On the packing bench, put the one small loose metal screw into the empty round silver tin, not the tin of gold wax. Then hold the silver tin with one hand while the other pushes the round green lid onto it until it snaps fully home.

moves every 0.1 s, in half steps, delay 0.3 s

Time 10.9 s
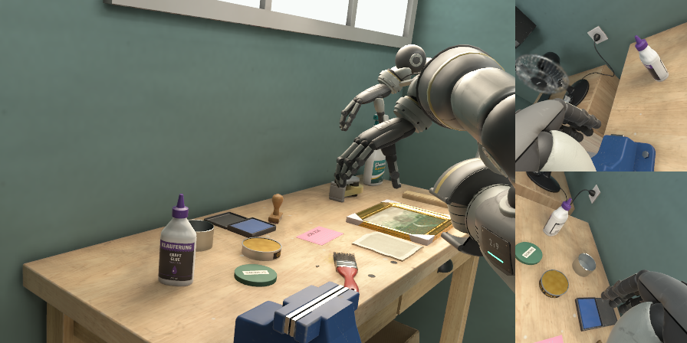C513 R569541574500600500401500487081t513490603i518589604m503590605r489590602l476588586e658539583 L551549464500600500599500513081t513510603i518411604m503410605r489410602l476412586e574516387

hold
R500502500 L500502500
R497502500e501494504 L499504498e504498499
R497502500e505488509 Le509492498
Re507484512 L500500500e513486497
Re508480514 Le514484499
Re511476517 L497504500e517482499
R497504500e512472518 Le520478499
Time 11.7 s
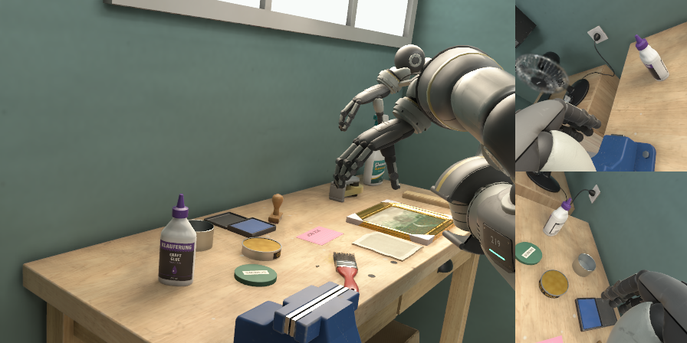C513 R569542574500600500401500487081t513490603i518589604m503590605r489590602l476588586e659538584 L551550464500600500599500513081t513510603i518411604m503410605r489410602l476412586e575515387

Re512470518 Le523476500
Re511470520 Le523474500
R499502498e509470518 Le521474501
Re508472517 Le520476502
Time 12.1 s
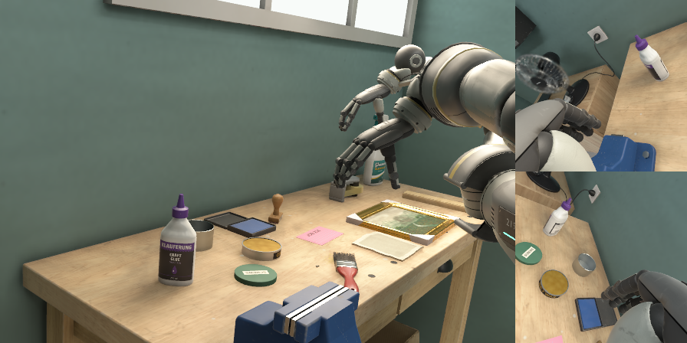C513 R569542574500600500401500487081t513490603i518589604m503590605r489590602l476588586e661533587 L551550464500600500599500513081t513510603i518411604m503410605r489410602l476412586e579510387

R500500500e508472514 L500500500e518476503
Re507474512 Le517478502
R501498502e506478511 Le514480502
R500498500e505484509 L500500500e510484503
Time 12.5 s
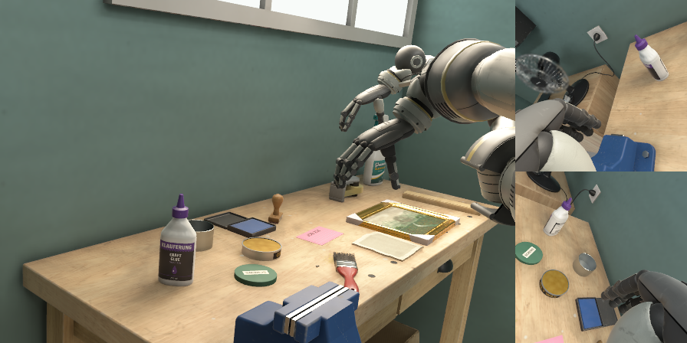C513 R569542574500600500401500487081t513490603i518589604m503590605r489590602l476588586e664526591 L551550464500600500599500513081t513510603i518411604m503410605r489410602l476412586e584505387

Re504488505 L500498500e507488502
R500498500
hold
R500498500
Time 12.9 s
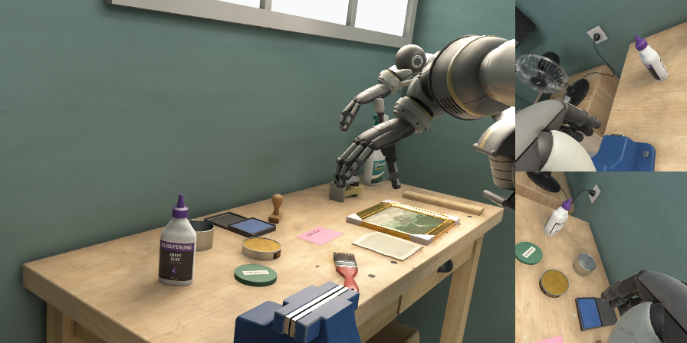C513 R569542574500600500401500487081t513490603i518589604m503590605r489590602l476588586e665522593 L551550464500600500599500513081t513510603i518411604m503410605r489410602l476412586e587500388

hold
L503496500
hold
hold
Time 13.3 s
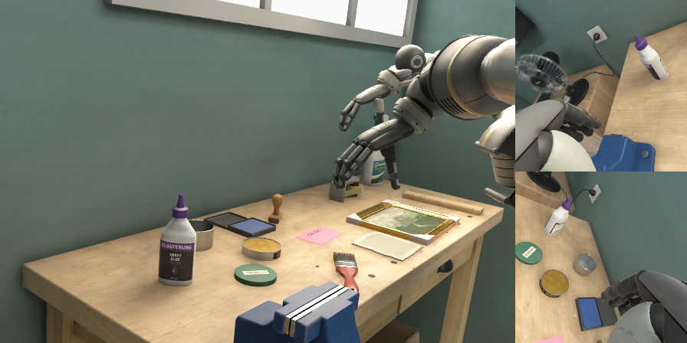C513 R569542574500600500401500487081t513490603i518589604m503590605r489590602l476588586e665521594 L551550464500600500599500513081t513510603i518411604m503410605r489410602l476412586e588500388

Ri499500500m500489500r500496501
Ri497500500m500467492r500476499l501487505
Ri496500500m501453473r501450481l504461502
Ri496500500m502461461r502451459l506447481
Rm502481467r502472457l505461461
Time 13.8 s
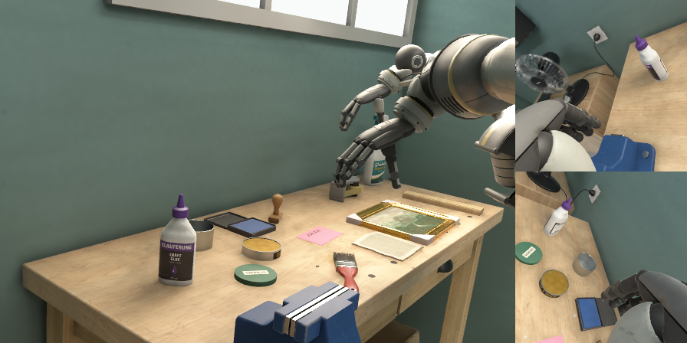C513 R569542574500600500401500487081t513490603i518589604m503587605r489589602l476588586e665521594 L551550464500600500599500513081t513510603i518411604m503410605r489410602l476412586e588500388

Rr501493473l502484466
hold
Rr500501497
R498504497500502500500t500502501i500493502r500500499l500501497
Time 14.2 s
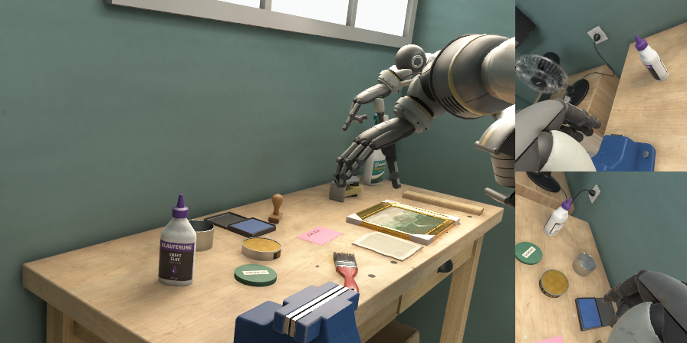C513 R569541574500600500401500487061t513490603i513589604m505537568r491534566l482533569e665521594 L551549464500600500599500513081t513510603i518411604m503410605r489410602l476412586e588500388

R494518489500508500500t500506501i500490498r500500499
R487536477500516500500t500508500i500488493
R480554465500526500500t500510496i500489488
R474568457500532500500t500509494i500491489
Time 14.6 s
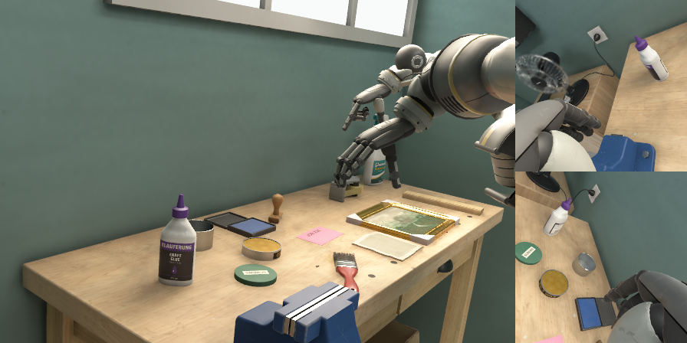C513 R569542574500600500401500488060t513490603i513587604m506537563r491534556l482532552e665521594 L551549464500600500599500513081t513510603i518411604m503410605r489410602l476412586e588500388

R470576452500536500500i500491493e450488511
R469578451500536500500i501491497e431504519
R469578451500538500500t500497491i501490499e413520523
R469580451498538501500t499501488i501490500e399542521
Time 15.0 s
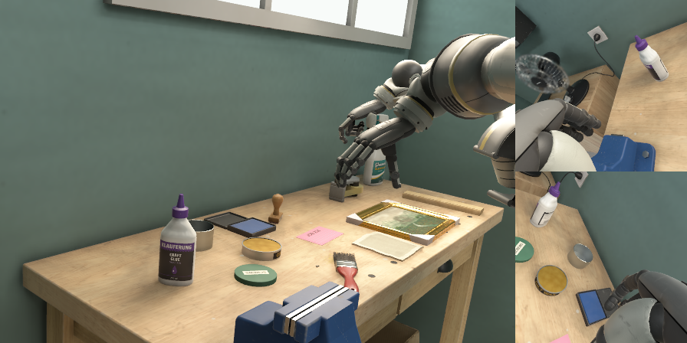C513 R565553567500600500400500505038t512503602i513570594m506537563r491534555l482533551e662517593 L551549464500600500599500513081t513510603i518411604m503410605r489410602l476412586e588500388

R469578451500538503500t500506491i501495500e390570519
R469578451501538502500t501509494i501496500
R469580451500538500500t501510497i500498500
R469582451500538500500t501510499
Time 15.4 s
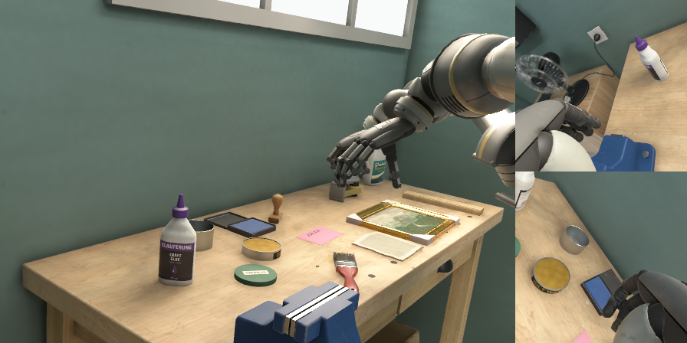C513 R558570557501600500405501532030t513505596i514558591m506537563r491534555l482533551e644522598 L551549464500600500599500513081t513510603i518411604m503410605r489410602l476412586e588499388

R471586451500536500500t501510500
R475592456500532500500t500502499i501495498m500500499l501500499
R480594465500526500500t500497500i500500501
R486586476501518502500t500499500i500501501
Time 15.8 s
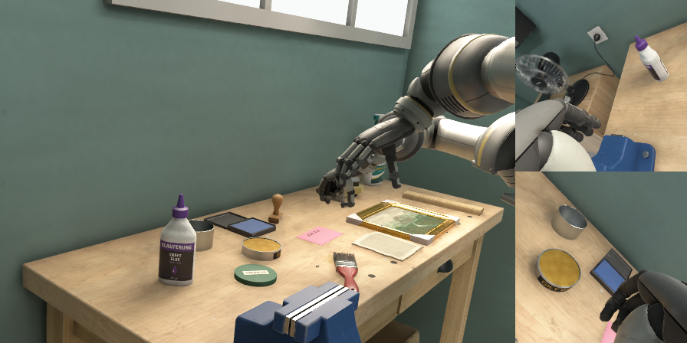C513 R551588546500600500418500558016t514517591i515555591m506537563r491534555l482533551e618546597 L551549464500600500599500513081t513510603i518411604m503410605r489410602l476412586e588500388

R493566488501510502500t500503500
R499542496
R500520500t500503499i500497499
Rt501510496i502490495m500500498r500500498l500500499
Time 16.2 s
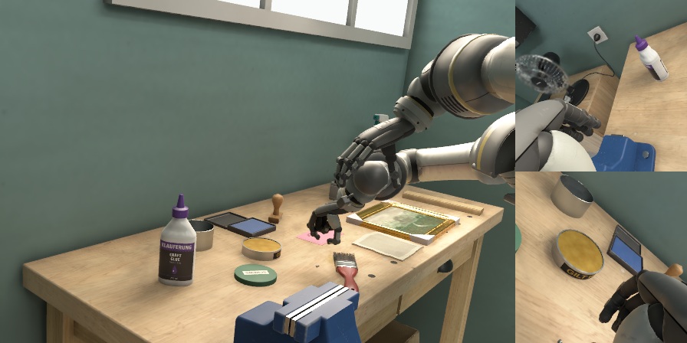C513 R547607538500600500431500573014t514519590i515554592m506537562r491534555l482533550e606567589 L551549464500600500599500513081t513510603i518411604m503410605r489410602l476412586e588499388

Rt501502500i500501500m500500501r501500500l500500501
R500498500t500499501m500500501r500500501l500500501
Rr500500501
hold
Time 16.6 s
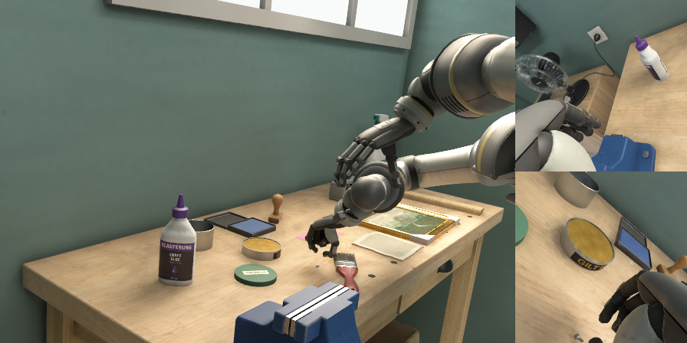C513 R546613538500600500433500574006t514525589i515551590m506537561r491534555l482533550e606570588 L551549464500600500599500513081t513510603i518411604m503410605r489410602l476412586e588499388

R500498500
hold
hold
R501516502e500496500
R504530502
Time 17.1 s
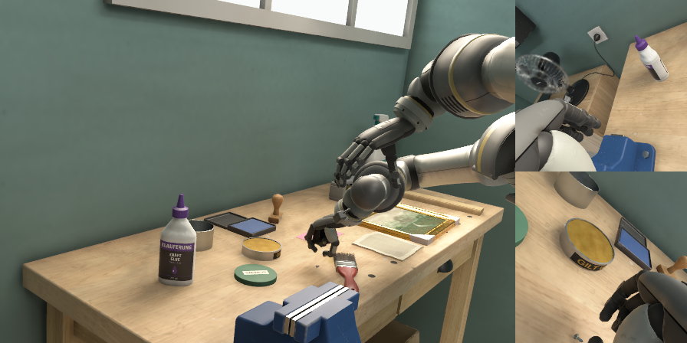C513 R546613538500600500432500574009t514524590i515555592m506537562r492534555l482533550e606570588 L551549464500600500599500513081t513510603i518411604m503410605r489410602l476412586e588500388

R502532503
R501526502
R500520500
R502516499
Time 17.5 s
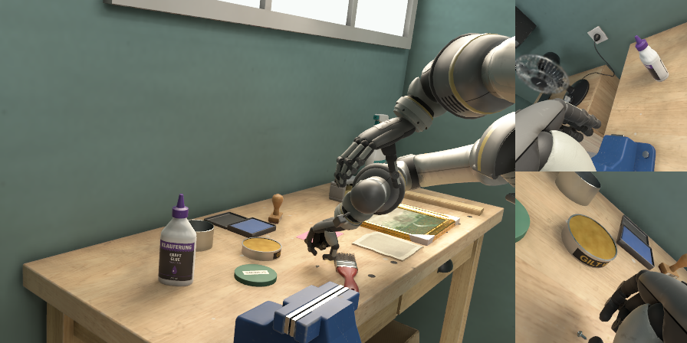C513 R547616538500600500432500574009t514524590i515555592m506537562r492534555l482533550e606569588 L551549464500600500599500513081t513510603i518411604m503410605r489410602l476412586e588499388

hold
R500502500
hold
hold
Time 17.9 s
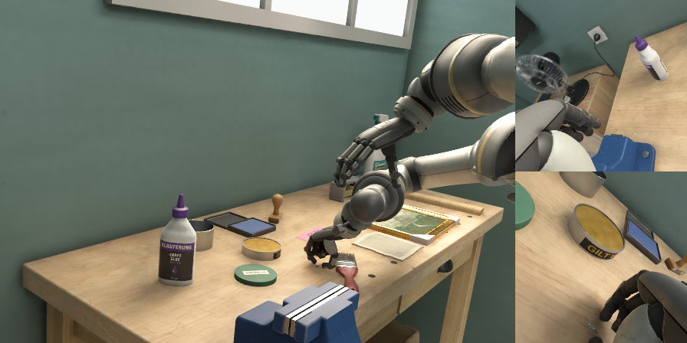C513 R547621538500600500432500574009t514524590i515555592m506537562r492534555l482533550e607571588 L551549464500600500599500513081t513510603i518411604m503410605r489410602l476412586e588499388

Rt500503500i500497500
Rt500505500i500495500
hold
Ri500495500
Ri500495500
Rt500501500i500495500
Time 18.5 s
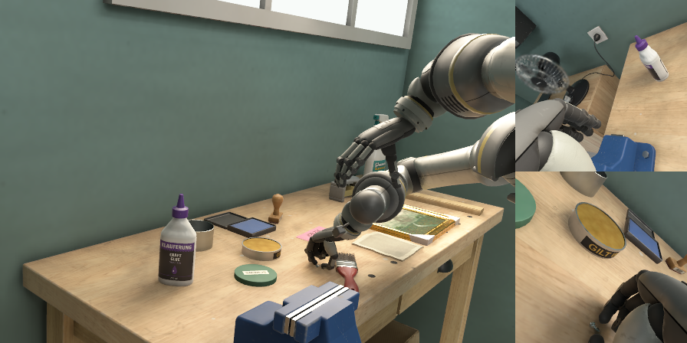C513 R547621538500600500432500574004t514527590i515551592m506537562r492534555l482533550e607571588 L551549464500600500599500513081t513510603i518411604m503410605r489410602l476412586e588499388

Rt500502500i500495500
Rt500503500i500496499
Rt500504500
Rt500504500i500498500
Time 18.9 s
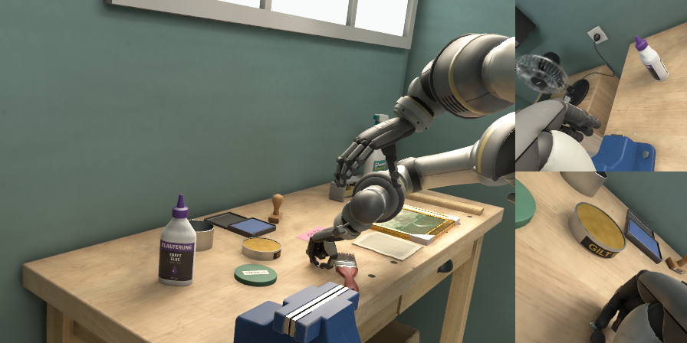C513 R547621538500600500432500574000t514529590i516546592m506537562r492534555l482533550e607571588 L551549464500600500599500513081t513510603i518411604m503410605r489410602l476412586e588499388

R500498500t500504500i500499500
R500492500t500500499
R500486500t501502498i501496498m500500498r500500499l500500498
R500482500i501496497m500500497r500500497
